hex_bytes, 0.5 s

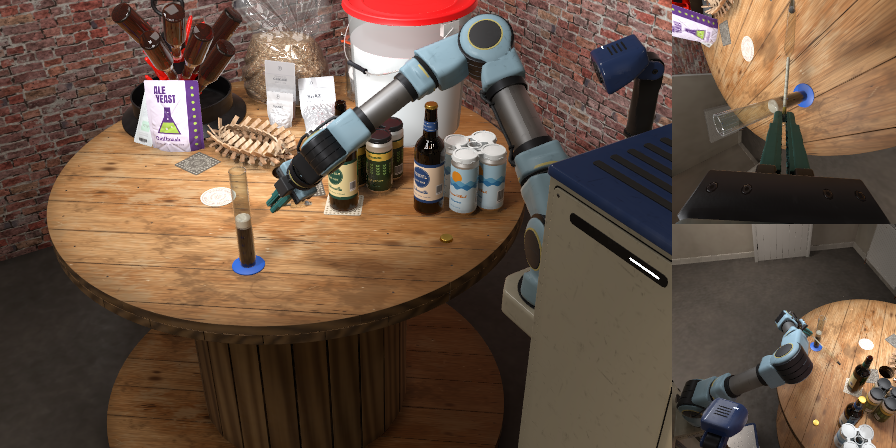R -168 944 1481, -48 75 45, 49 66 -58, 5. Camera 1136, -2 56 83, 100 4 0

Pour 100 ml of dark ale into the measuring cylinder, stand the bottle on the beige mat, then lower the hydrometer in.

77136A51286276BC88FFC
